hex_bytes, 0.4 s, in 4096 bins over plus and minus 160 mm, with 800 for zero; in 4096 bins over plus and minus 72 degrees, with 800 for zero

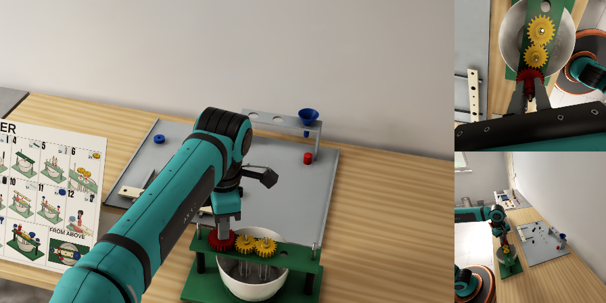R -9 789 752, -1 100 0, 18 0 -98, 16. Base. Camera 1801, 0 62 78, 100 0 0

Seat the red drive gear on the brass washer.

8078047FD800800800B72800800800
